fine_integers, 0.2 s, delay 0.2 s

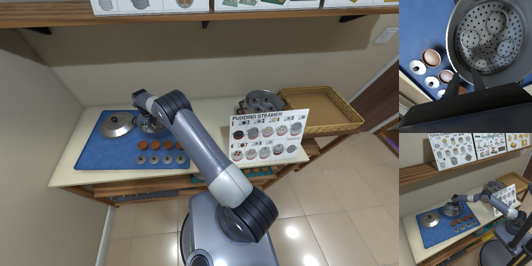R 585 367 893, 0 0 -100, 94 -33 0, 29. Base. Head -6 54. Camera 14 148 1592, 58 -6 -81, -10 -99 0
58478,36736,89307,25645,18141,-6,2943,0,0,0,-1008,9494

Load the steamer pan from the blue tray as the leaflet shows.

58006,34895,89324,22771,21648,1,2942,-4,15,1,-997,9494
